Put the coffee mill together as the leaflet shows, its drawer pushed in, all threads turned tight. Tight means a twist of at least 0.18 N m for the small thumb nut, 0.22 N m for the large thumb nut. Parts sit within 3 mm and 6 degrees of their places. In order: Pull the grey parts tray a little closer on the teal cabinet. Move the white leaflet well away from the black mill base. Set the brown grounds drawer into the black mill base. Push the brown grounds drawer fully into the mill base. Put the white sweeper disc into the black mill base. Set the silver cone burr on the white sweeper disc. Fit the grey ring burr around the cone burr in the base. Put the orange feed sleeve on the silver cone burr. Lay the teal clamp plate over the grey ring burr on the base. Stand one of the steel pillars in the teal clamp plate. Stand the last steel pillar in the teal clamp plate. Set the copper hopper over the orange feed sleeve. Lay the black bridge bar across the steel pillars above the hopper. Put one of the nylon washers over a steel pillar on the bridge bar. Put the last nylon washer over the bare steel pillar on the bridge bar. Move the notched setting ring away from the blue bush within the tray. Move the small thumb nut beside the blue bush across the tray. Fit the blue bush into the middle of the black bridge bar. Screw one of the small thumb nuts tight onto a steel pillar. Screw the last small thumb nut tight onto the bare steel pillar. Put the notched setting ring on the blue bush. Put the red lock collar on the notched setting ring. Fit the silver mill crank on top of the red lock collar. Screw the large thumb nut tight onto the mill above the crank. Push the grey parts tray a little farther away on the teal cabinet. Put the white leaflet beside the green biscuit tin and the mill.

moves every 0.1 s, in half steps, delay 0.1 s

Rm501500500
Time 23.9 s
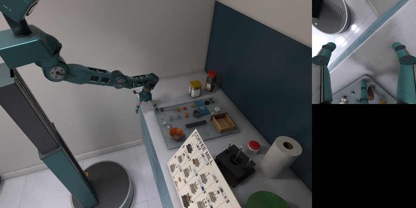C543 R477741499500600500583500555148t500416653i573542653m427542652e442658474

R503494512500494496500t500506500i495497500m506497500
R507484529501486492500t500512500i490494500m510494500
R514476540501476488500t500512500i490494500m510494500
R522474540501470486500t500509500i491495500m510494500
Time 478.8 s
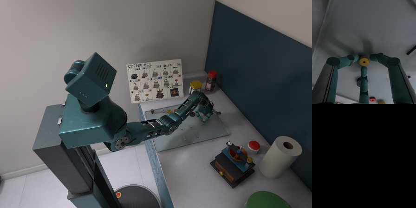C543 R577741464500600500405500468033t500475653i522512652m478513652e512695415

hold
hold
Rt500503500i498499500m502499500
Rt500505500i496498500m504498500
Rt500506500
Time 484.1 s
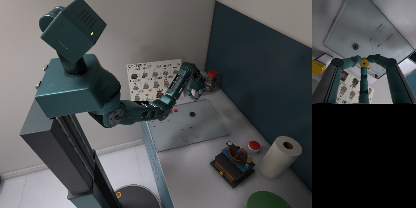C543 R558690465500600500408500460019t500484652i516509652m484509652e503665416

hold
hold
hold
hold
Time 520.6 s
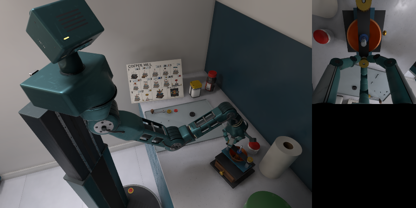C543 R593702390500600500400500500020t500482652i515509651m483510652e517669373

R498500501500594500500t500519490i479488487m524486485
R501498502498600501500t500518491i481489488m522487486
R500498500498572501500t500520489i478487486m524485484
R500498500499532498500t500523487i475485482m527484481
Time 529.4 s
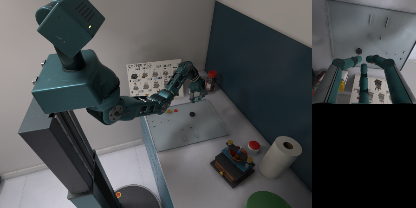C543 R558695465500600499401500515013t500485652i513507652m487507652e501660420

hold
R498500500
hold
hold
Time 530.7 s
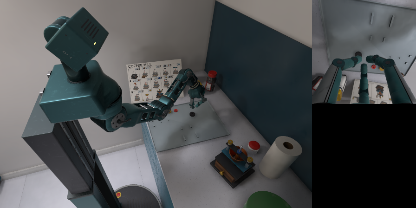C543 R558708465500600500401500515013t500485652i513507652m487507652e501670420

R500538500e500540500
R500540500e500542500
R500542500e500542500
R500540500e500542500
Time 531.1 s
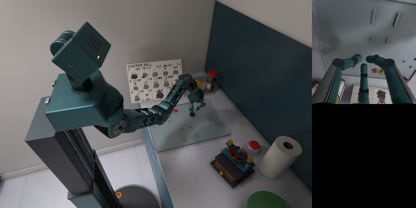C543 R558717465500600500401500515013t500485652i513507652m487507652e501679420

R500532498e502540502
R500518498e502528502
hold
hold
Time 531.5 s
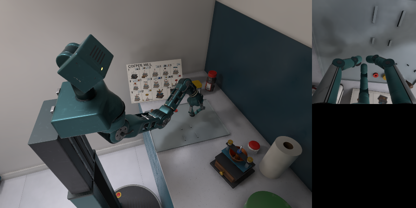C543 R558723465500600500401500515013t500485652i513507652m487507652e501688420

R500500500
hold
hold
R500508508500488500500t500494500i505503500m495503500
R503514516500478500500t500489500i510506500m490506500
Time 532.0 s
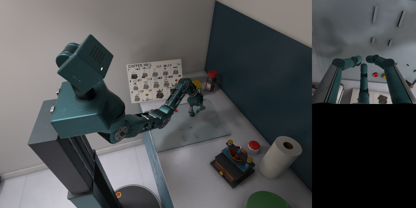C543 R558722465500600500401500515013t500485652i513507652m487507652e501687420

R503520522500470500500t500484500i514508500m486508500
R503520526500466500500
R503522526502464500500
R503522526502462500500
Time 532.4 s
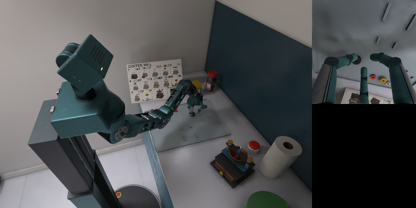C543 R559726469500600499400500494041t500470652i525514652m475514652e501687420

R505524526502462500500
R505522526500464500500
R505522526500464500500
R503522526502466500500
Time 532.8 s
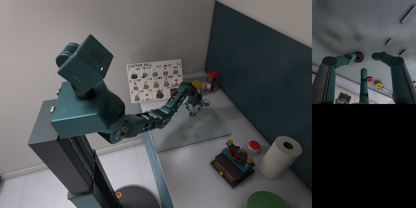C543 R560731475500600499406500466046t500468652i527516652m473516652e502687420

R503522520502472500500
R503520514502478500500
R502512506502488500500
R500504502
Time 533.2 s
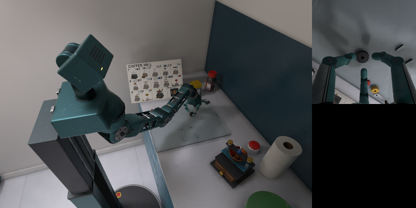C543 R560736480500600500416500446047t500468652i527516652m473516652e503685421

hold
hold
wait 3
R500500498
hold
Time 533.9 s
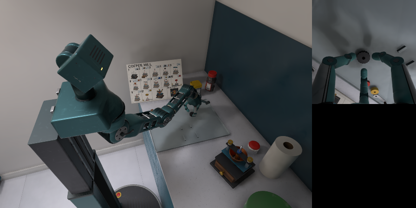C543 R560736480500600500417500445047t500468652i527516652m473516652e503685420

R500500498
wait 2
R502504502
R502512502
R500522502
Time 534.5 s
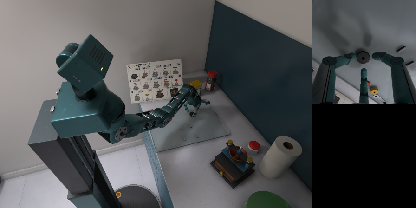C543 R561737480500600500417500445047t500468652i527516652m473516652e503685420

R500530500
R500520500
R500508500
R500502500
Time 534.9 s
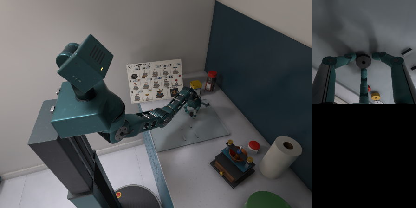C543 R561742480500600500417500445046t500468652i527516652m473516652e503685420

hold
Rt500502500i499499500m502499500
Rt500505500i497498500m503498500
hold
Rt500505500m503498500
Rt500504500i497498500m503498500
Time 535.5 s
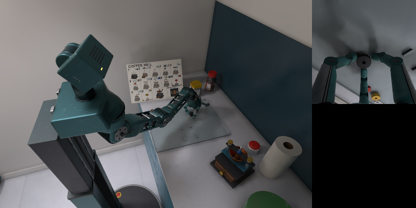C543 R561742480500600500417500445041t500472652i525515652m475514652e503685420

Rt500504500m503498500
Rt500502500i497498500m504498500
Rt500502499i498499499m503498499
Rt500506497i493496497m508496497
Rt500511495i488493494m512493494
Ri487493495m513493494
hold
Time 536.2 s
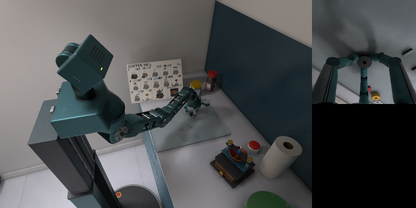C543 R561742480500600500417500445034t500476652i523513651m478513652e503685420

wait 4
R500498500
R500486500
R502468498
R507446486500504498500
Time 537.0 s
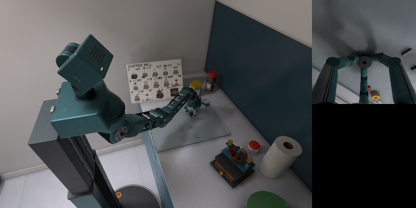C543 R561741480500600500417500445033t500476652i523513652m478513652e503685420

R513432468500508500500
R522432445500514500500
R529436427498520500500
R533444419498522502500
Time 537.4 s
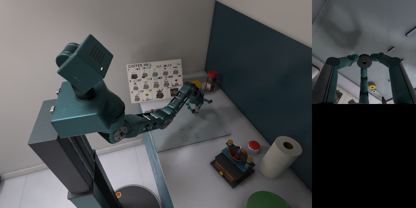C543 R563728474501600501413501450033t500476652i523513652m478513652e504687418

R533448417498522502500
R533450417498522502500
R535450415500522500500
R535450415500522500500
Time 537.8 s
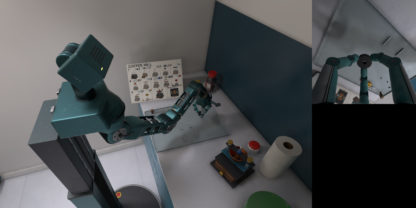C543 R571716456500600500406500465033t500476652i523513652m478513652e509688411

R535452413498522500500
R535452413498522500500
R535454415498522502500
R535454415498522502500
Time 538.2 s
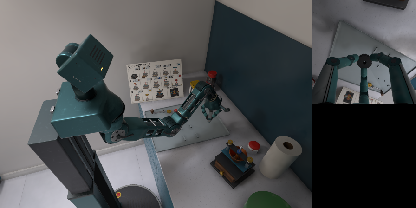C543 R578705437501600500402501481033t500476652i523513652m478513652e516687404

R535454415500522500500
R533454415500522500500
R533454415498524500500
R535454413498524500500
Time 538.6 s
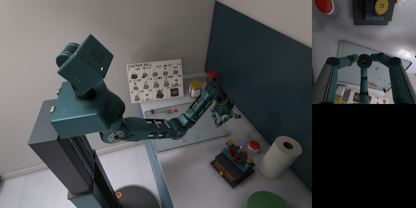C543 R586695418500600500400500498033t500476652i523513652m478513652e524682397

R535456413500522500500
R533456413500522500500
R533454415500522500500
R533456415500524500500
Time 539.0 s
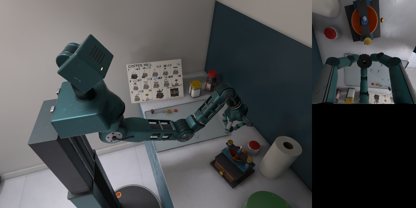C543 R593685399500600500401500516033t500476652i523513652m478513652e531674388

R533458417498524500500
R527468431498520498500
R520480449500516498500
R511490472500510500500
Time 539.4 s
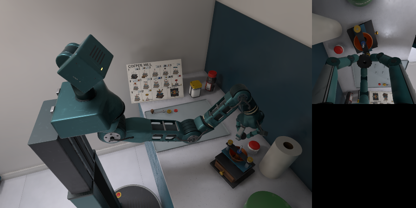C543 R600677381500600500405500532033t500476652i523513652m478513652e537665379

hold
R500500500498500498500
hold
hold
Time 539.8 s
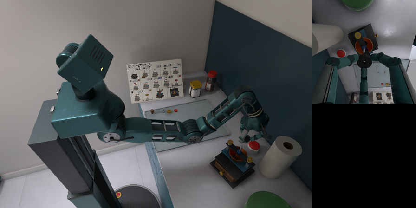C543 R601675378500600500407500536033t500476652i523513652m478513652e538663378

R500500500
hold
hold
R500516502500500502500
R502534502502500504500t500509497i487492494
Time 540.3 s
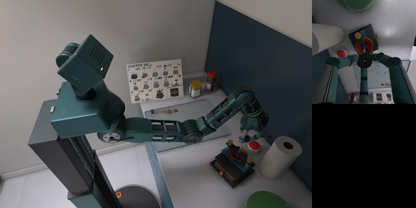C543 R601675378500600499407501536033t500476652i523513652m478513652e538663378

R502544500
R502544498
R500538500500500500500
R498528502
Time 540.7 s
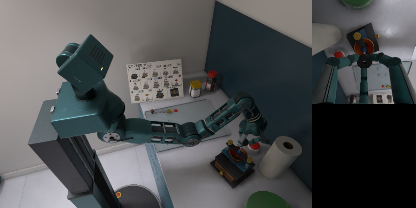C543 R602684378499600500407499536033t500476652i522513652m478513652e536668377

R498522502
R500520500
R500520500
R500524500
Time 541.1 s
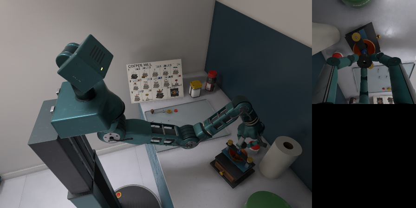C543 R602689378499600500407499536033t500476652i522513652m478513652e534672377

R500536500
R500546500
R500540500
R500526500
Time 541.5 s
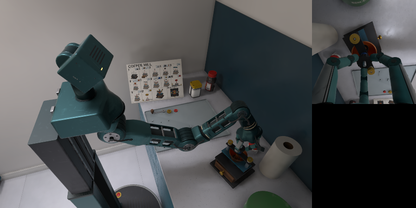C543 R602697378498600500407498536033t500476652i522513652m478513652e532677377

R500512500
hold
hold
Rt500505499i494496498m506496498
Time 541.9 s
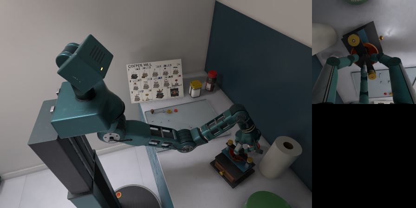C543 R602700378499600500407499536033t500476652i522513652m478513652e531679377

Rt500501500i500500501m501500500
Rt500499500i501500500m499500500
Rt500498500i501501500m499501500
Rt500498499i502501499m498501499
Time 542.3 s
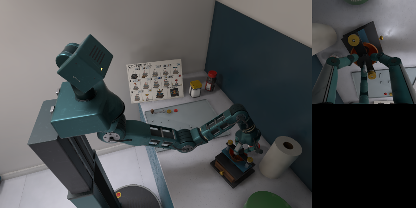C543 R602700378499600500407499536036t500474652i524514652m477513652e531679377

Rt500497500i502501500m498501500
Rt500497500i503502500m497502500
Rt500496500i502501500
Rt500497500
Ri501500500
hold
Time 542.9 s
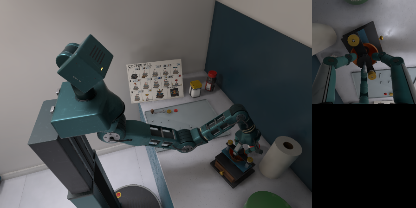C543 R602701378498600500407498536045t500469652i527515652m473515652e531679377

hold
Rm499500501
hold
R500482500
R500454500
R500436500
R500436500
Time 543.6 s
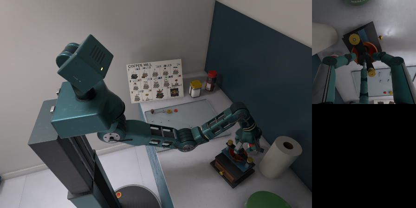C543 R602696378499600500407499536046t500469652i527516652m472516653e533676377

R500452500
R500478500
hold
hold
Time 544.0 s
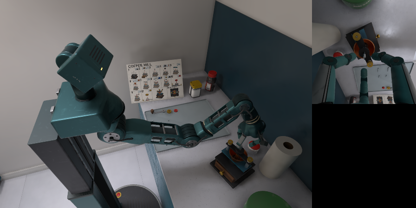C543 R602686378499600500407499536046t500469652i527516652m472516653e535670377

Rt500499501i501501501
Rt500492503i507504503m494504502
Rt500478505i521512505m479512504
Rt500461502i534519502m464521502
Rt500459498i536521498m462522497
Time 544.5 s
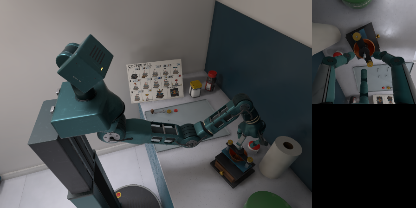C543 R602686378498600500407498536062t500460655i534520655m466520655e535670377

Rt500469496i528516496m473516496
Rm486508496
Rt500493498
Ri502501499
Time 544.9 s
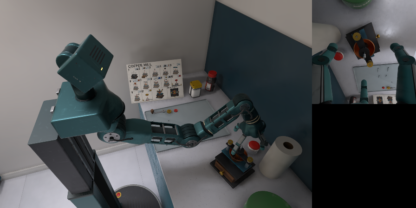C543 R602686378498600500407498536148t500418653i571541654m428541653e535670377

hold
R496500504t500506500i498499499m502499500
R483508529500494500500t500514500i493496500m507496500
R470516555500488500500i490494500m510494500
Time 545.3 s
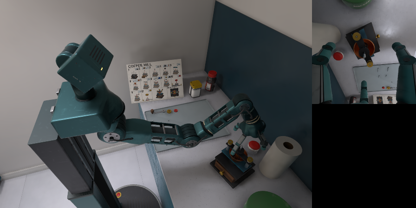C543 R601686378498600500407499536148t500417653i572542653m427542653e535670377

R457522576500482500500t500509500i490494500m510494500
R449524588500480500500t500505500i491495500m509495500
R447528590500478502500t500504500i491495500m510495500
R447530588500478502500t500504500i491495500m510494500
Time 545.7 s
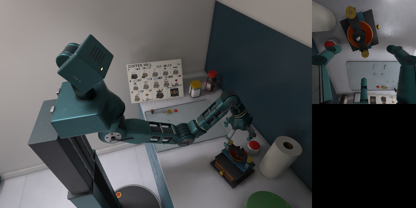C543 R593691393499600500403499525123t500431653i560535653m439535653e530678385

R447532588500480500500t500505500i491495500m510494500
R447532588500480500500t500507500i491495500m510494500
R447532588500480502500t500508500i490494500m510494500
R447532588502480502500t500508500i490494500m510494500
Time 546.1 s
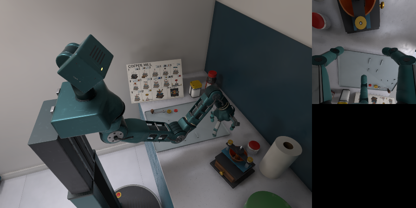C543 R581697413499600499400499509101t500437653i550529653m451528653e521686395

R447532586502480500500t500508500i490494498m510494496
R445534586500478500500t500508500i490494493m510494491
R447534586500478500500t500508500i490494488m510494487
R447534586502480500500t500510498i489494486m510494488
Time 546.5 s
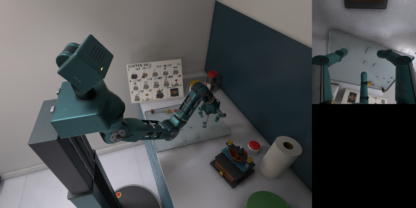C543 R570705432499600499400499493075t500447653i537522651m464521649e512691404

R445534586502480500500t500512492i491495490m509495492
R447534586502480500500t500512489i492495495m503498496
R447534586500480500500t500512486i498499498m502499498
R447536586500478502500t500511490i497498499m503498499
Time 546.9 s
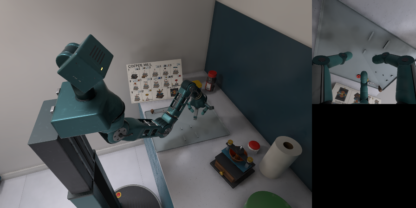C543 R558712451499600500403499478048t500461646i525515637m475515637e503694411

R447536586502478500500t500509495
R447536584502480500500t500500503i497498499m502499499
R447540584502480500500t500497504i494497498m505497498
R447542584502480500500t500498499i500500501m500500501
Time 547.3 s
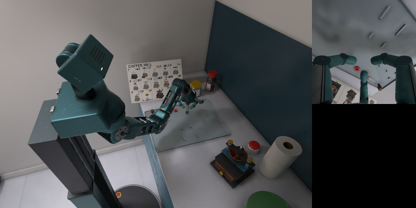C543 R546720470499600499407498462037t500472638i523513636m477513636e496694418

R449548580502480500500t500505497i501501501
R453554572502480498500t500505497m498501501
R464552553502486498500
R479546531502492500500
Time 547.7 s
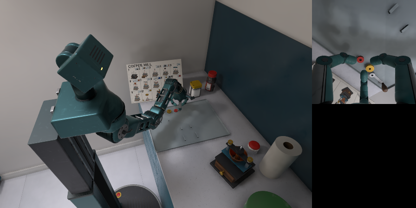C543 R535731487499600499414499448035t500473637i522513636m478513637e489692424

R493528514502496500500
R498510504
hold
R500500498
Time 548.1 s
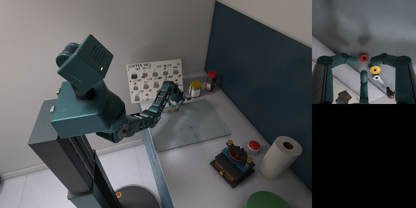C543 R532737492499600500416499445035t500474637i522513636m478513636e487692425

hold
hold
hold
R500512500
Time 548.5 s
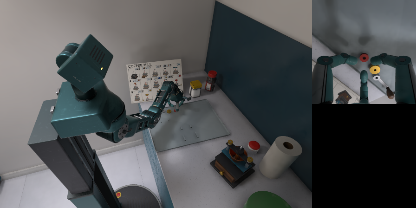C543 R532737492499600500416499445035t500474637i522513636m478513636e487692425

R500522498500498498500
R500524498
R500522500
R500526498
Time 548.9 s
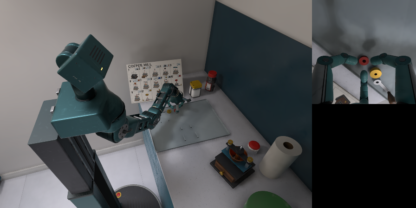C543 R532742491500600500417500444035t500474637i522513636m478513636e487693424

R500530498
R500518500
R500506500
hold
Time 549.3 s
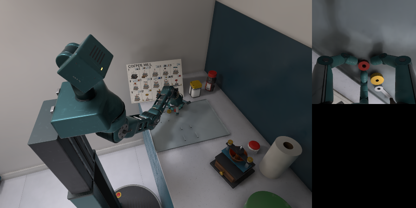C543 R532746491500600500417500444035t500474636i522513636m478513636e487694423

hold
Rt500505500i496498500m504498500
hold
Ri496498500
Rt500503500i496498500m504498500
Rt500503500i496498500m504498500
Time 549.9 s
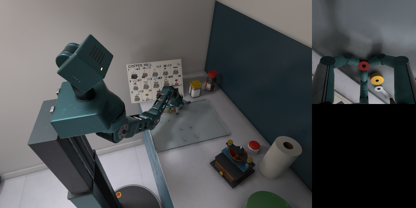C543 R532746491500600500417500444026t500479636i519511636m481511636e487694423

Ri496498500
Rt500499499i498499499m501499499
Rt500502498i495497497m505497497
Rt500504496i492496494m508496494
Rt500505497
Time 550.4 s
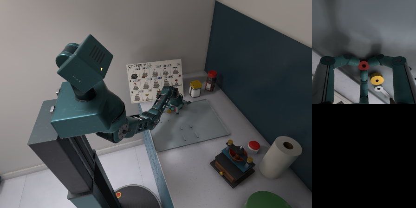C543 R532746491500600500417500444022t500480636i516509636m483510636e487694423

Ri493496496m507496496
hold
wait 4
R500492500
R500476500
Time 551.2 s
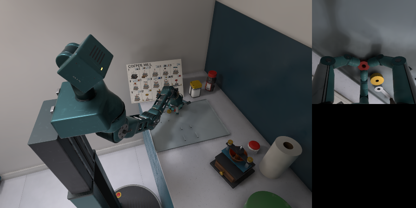C543 R532746491500600500417500444021t500480635i516509635m483510635e487694423

R508456492500502500500
R517438473500506500500
R530432451500512500500
R542438432500518500500
